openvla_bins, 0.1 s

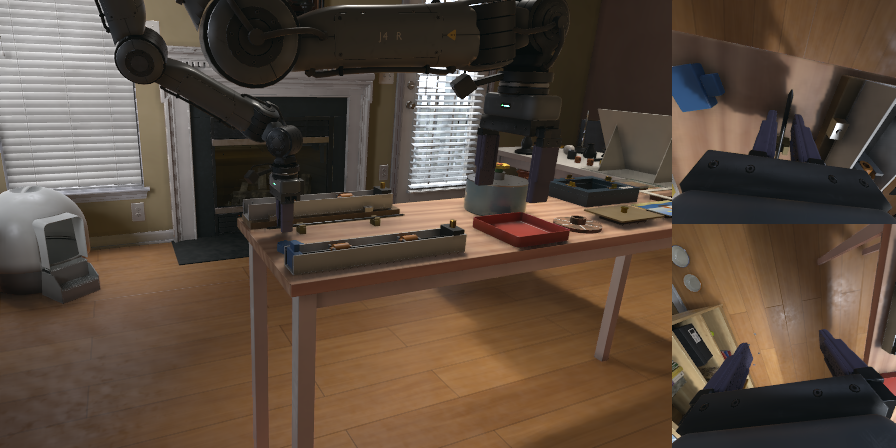R 243 -55 686, -3 95 30, -40 -29 87, 94. L -127 3 1215, -3 95 31, -40 -30 87, 22. Base. Camera 399, 3 -95 -30

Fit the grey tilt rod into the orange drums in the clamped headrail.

128 128 128 128 128 128 255 128 128 128 128 128 128 1 128 128 128
